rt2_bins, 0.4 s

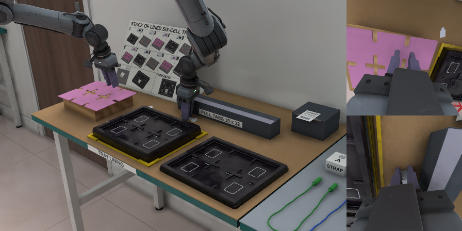R 361 -14 14, -4 13 -99, 96 29 0, 17. L 267 299 102, 21 0 -98, 0 -100 0, 24. Base. Camera -727 -1087 732, 62 66 -42, 70 -71 -7

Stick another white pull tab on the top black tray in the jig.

0 128 128 131 128 128 128 210 128 128 128 128 128 128 191 128 128 128
